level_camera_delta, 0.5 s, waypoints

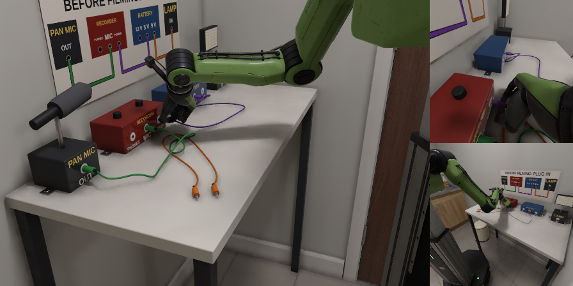R -140 392 1007, -48 87 7, 46 19 87, 0, tips 19 37 106, 19 58 108, 7 45 63, -10 43 56. Base. Camera 419, -1 41 91, 100 2 0

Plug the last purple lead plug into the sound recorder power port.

R496501501500495494500t501510494i502490495m500500500r500500500 B500500500
